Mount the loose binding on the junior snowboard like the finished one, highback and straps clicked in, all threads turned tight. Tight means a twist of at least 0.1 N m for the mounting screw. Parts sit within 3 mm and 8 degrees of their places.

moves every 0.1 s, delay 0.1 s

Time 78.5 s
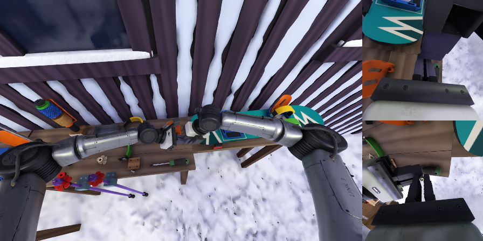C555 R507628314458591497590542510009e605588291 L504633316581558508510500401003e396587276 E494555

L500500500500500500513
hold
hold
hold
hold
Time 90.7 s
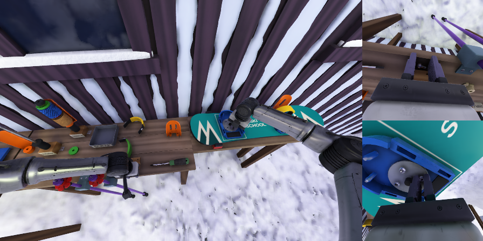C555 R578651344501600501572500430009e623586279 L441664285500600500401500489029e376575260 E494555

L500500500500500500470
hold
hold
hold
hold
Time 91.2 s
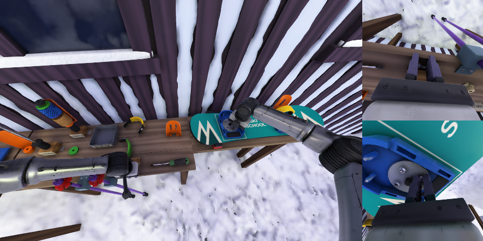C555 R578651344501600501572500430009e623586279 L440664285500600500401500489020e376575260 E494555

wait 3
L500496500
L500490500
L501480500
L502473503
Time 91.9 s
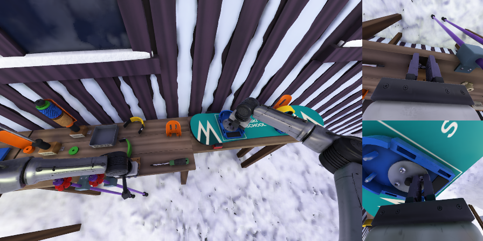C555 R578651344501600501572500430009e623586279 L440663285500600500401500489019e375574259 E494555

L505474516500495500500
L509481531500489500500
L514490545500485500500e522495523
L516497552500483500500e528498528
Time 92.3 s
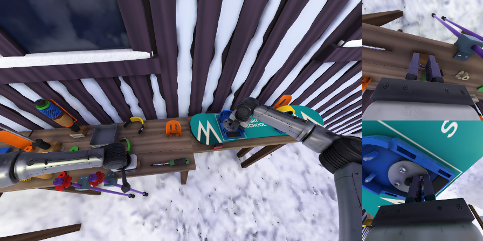C555 R578651345501600501572500430009e623586279 L441653289500600500401500484019e376569261 E494555

L517500555500481500500e530502528
L516502552501482500500e530505526
L513513541501486500500
L509524527501491500500
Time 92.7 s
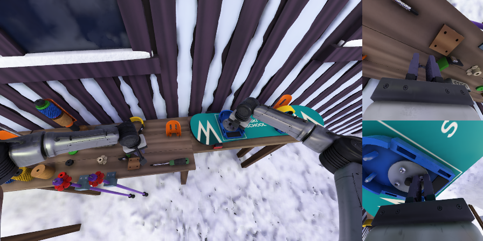C555 R578651344501600501572500430009e623586279 L449652312500600500409500458019e388569272 E494555

L504529512500495500500
L502525504
L500517500
L500510500
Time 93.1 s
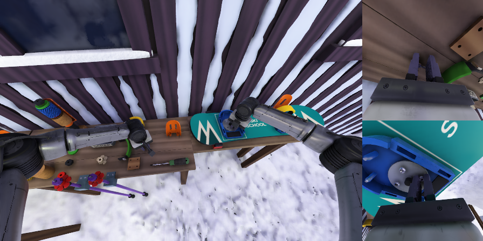C555 R578650344501600501572500430009e623586279 L451660320500600500413500450019e395576276 E494555

hold
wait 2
L500501499500500500510
L500501499500500500507
hold
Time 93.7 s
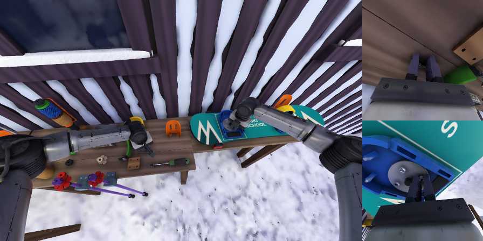C555 R578650344501600501572500430009e624586279 L451664320500600500413500450019e395577276 E494555

hold
hold
hold
L500497500
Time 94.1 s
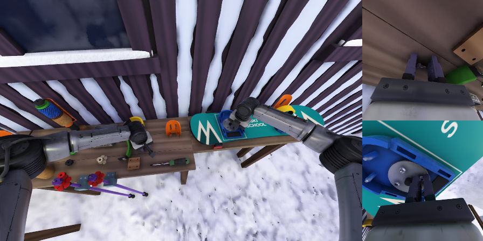C555 R578651344501600501572500430009e624586279 L451664320500600500413500450026e395577276 E494555

L500491500
L501479500
L501465500e495478498
L500458498500496500500e492473496
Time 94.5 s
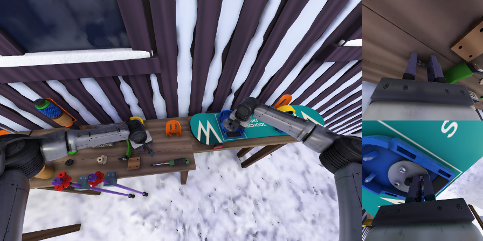C555 R578650344501600501572500430009e623586279 L451660320500600500413500450026e394575276 E494555

L501460494500490500500
L501472485500481500500
L502485478500470500500
L502496479500461500500
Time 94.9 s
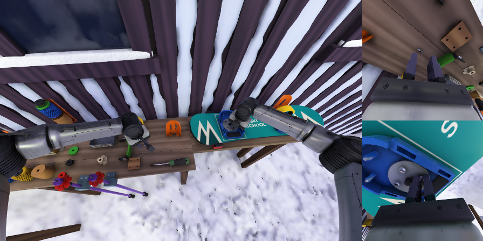C555 R578651344501600501572500430009e623586279 L451645317500600501421500438026e390566273 E494555

L501499489500457500500e496499497
L499500506500457500500e501500501
L497500523500457499500e508500506
L497504529499463499500
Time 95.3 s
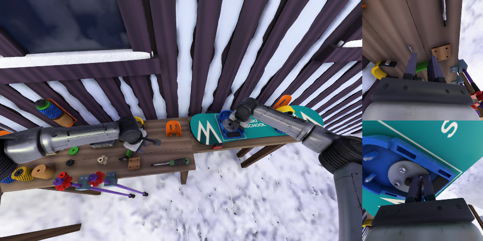C555 R578652345501600501572500430009e623586279 L451644313499600501468501405026e388566272 E494555

L498508525500473500500
L499510515500484500500
L500506506
hold
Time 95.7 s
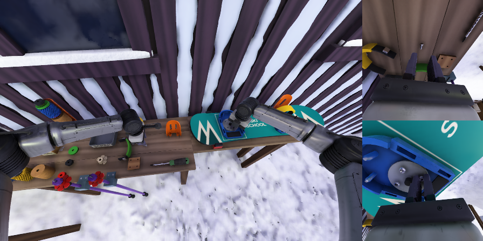C555 R578651344501600501572500430009e623586279 L450646322500600500509500400026e392568275 E494555

hold
hold
hold
L498504500500500500490
L496510500
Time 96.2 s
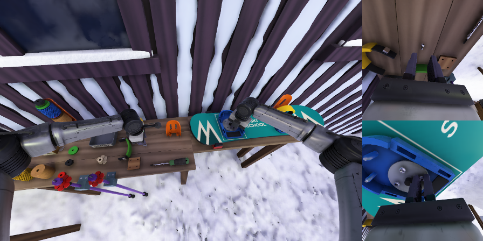C555 R578651344501600501572500430009e623586279 L450646323500600500510500400026e392568275 E494555

L492519499
L488525499
L487529499500499500500
L490528499
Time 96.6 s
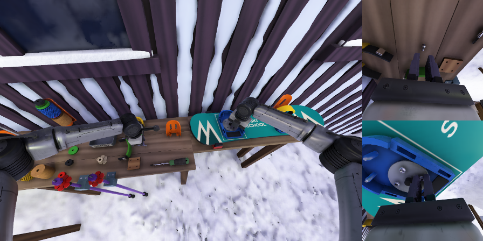C555 R578651344501600501572500430009e623586279 L447653322500600500510500400016e391572274 E494555

L495522499e501508500
L498515500e502504501
L500509501
L501507500
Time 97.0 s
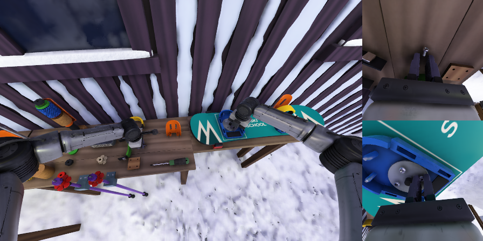C555 R578650344501600501572500430009e623586279 L444662322500600500511500401016e391576274 E494555

hold
hold
hold
L500501500500500500484
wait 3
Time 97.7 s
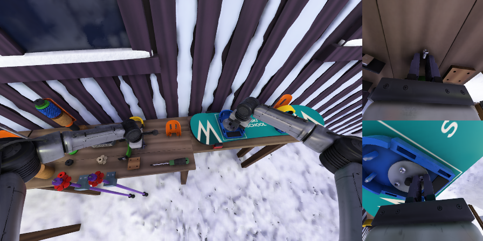C555 R578650344501600501572500430009e624586279 L444663322500600500511500401016e392577274 E494555

hold
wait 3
R500496500500500500510
R500496500500500500508
hold
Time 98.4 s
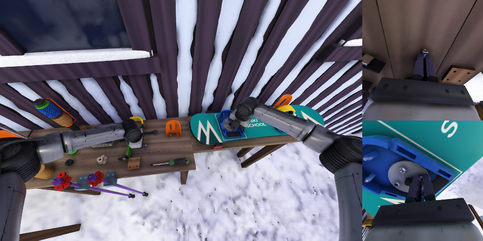C555 R578650344501600501572500430009e624586279 L444663322500600500511500401003e392577274 E494555

hold
R500496500
hold
R500496500 L500498500
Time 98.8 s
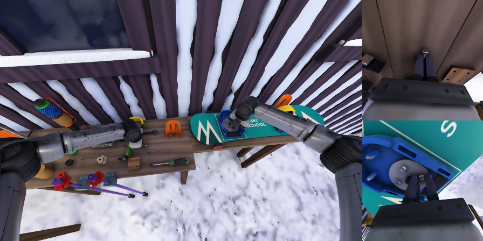C555 R578649345501600501572500430017e624585279 L444663322500600500511500401003e392577274 E494555

R500490500 L501495500
R501478500 L501488500
R501463500 L503479500500500498500
R499452500500499500500e505477499 L508471499501500494500
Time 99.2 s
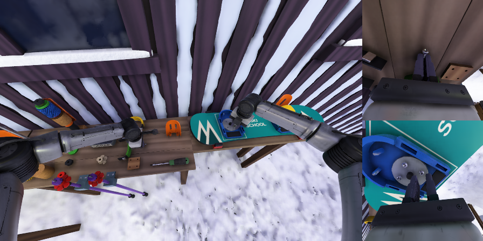C555 R578643344501600501572500430017e624583279 L444660322500600500511500401003e391576274 E494555

R496448499500498500500 L515465499501500490500
R490452495501494502500 L521460498501500485500
R481462490502488504500 L526457497502500482500
R468475485503480506500 L530458496502500480500
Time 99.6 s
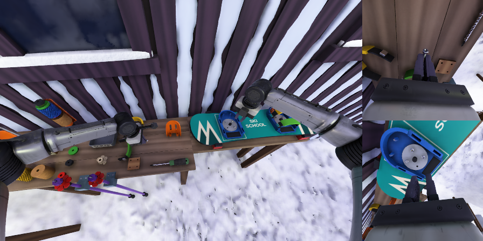C555 R576625344500600502574501433017e626575278 L450648322513599501511500401003e387572271 E494555

R455487480505473507500 L533462495502501479500e493496494
R448495477505469509500 L538470495502501478500
R445498475506467510500 L544480495503500477500
R445500474506466510500 L549490494503500476500
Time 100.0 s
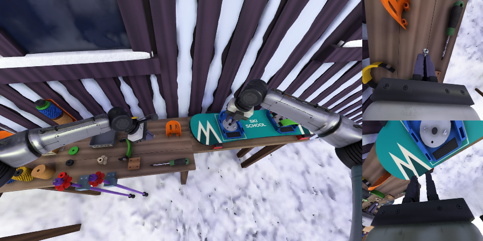C555 R557618335487599507594515469017e626575278 L466632320545589505510500401003e383570268 E494555

R444500473506465510500e486506511 L553494493503500476500e508525505
R444499473506466510500 L553497493502500477500e512525507
R444499473506466510500 L553498493502500479500
R446500474506467510500 L548502495502500483500
